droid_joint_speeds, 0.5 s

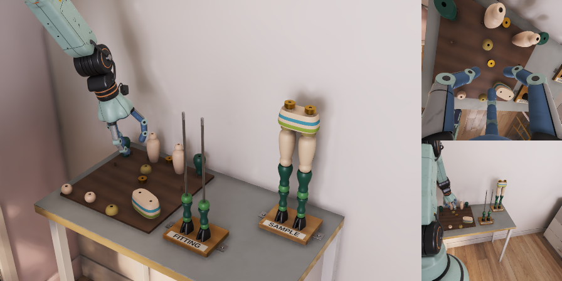R joints -1 35 107 -30 21 118, 523 -35 873, 22 -18 -96, -2 -98 18, 48, tips 0 -32 147, 28 16 147, -27 16 147. Torso joints 291. Camera -302 -1070 1620, 65 58 -50, 66 -75 -1

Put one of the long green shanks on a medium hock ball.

[-0.44, 0.35, -0.60, -0.32, 0.50, 0.20, 0.66, 0.000, 0.000, 0.000, 0.000, 0.000, 0.000, 0.000, 0.000, 0.000, 0.000]
